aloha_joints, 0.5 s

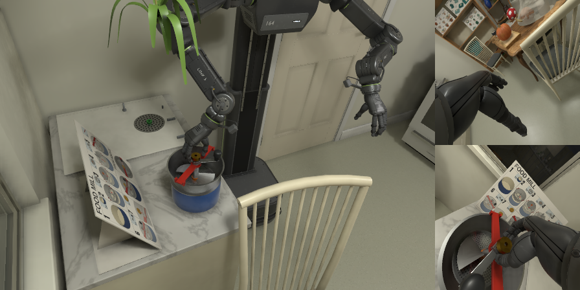R joints 89 59 -132 94 51 -71 136, 463 -450 198, -1 0 -100, 17 -99 0, 36, tips 13 15 104, 20 64 105, 5 64 105, -8 34 54, -18 33 49. L joints 47 44 -66 108 27 -72 62, 533 159 257, 0 0 -100, -100 0 0, 81, tips 13 10 103, 18 -89 104, 3 -89 105, -11 -90 102, -24 -88 86. Torso joints 937. Base. Camera 1180 -667 898, -70 28 -65, 33 94 6
[0.825, 0.766, -1.157, 1.882, 0.478, -1.255, 1.084, 1.00, 0.013, 0.010, 0.103, 0.018, -0.089, 0.104, 0.003, -0.089, 0.105, -0.011, -0.090, 0.102, -0.024, -0.088, 0.086, 1.555, 1.031, -2.304, 1.646, 0.895, -1.232, 2.369, 0.45, 0.013, 0.015, 0.104, 0.020, 0.064, 0.105, 0.005, 0.064, 0.105, -0.008, 0.034, 0.054, -0.018, 0.033, 0.049, 0.937, 0.000, 0.000, 0.000]

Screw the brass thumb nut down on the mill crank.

[0.827, 0.764, -1.157, 1.878, 0.479, -1.256, 1.082, 1.00, 0.013, 0.010, 0.103, 0.018, -0.089, 0.104, 0.003, -0.089, 0.105, -0.011, -0.090, 0.102, -0.024, -0.088, 0.086, 1.478, 1.345, -2.211, 1.747, 0.464, -0.586, 1.536, 0.38, 0.013, 0.019, 0.104, 0.019, 0.060, 0.105, 0.005, 0.060, 0.105, -0.008, 0.034, 0.055, -0.018, 0.033, 0.049, 0.937, 0.000, 0.000, 0.000]
